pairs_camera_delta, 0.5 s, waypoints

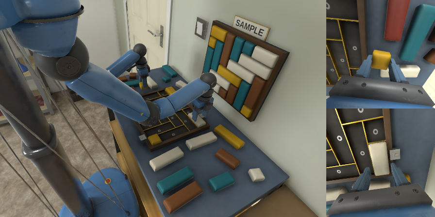R 193 42 980, -4 74 67, 87 -30 39, 58. L -125 -162 1184, 2 72 69, -37 -64 67, 48. Base. Camera 741, 4 -75 -66

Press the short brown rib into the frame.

R: position x=+77 y=+105 z=-121 rotation rx=+0.3 ry=-7.6 rz=-6.6 grip=+13 | L: position x=+91 y=+10 z=-24 rotation rx=-1.6 ry=-4.0 rz=-1.7 grip=-10 | base forward=+0 left=+0 turn_left=+0.0
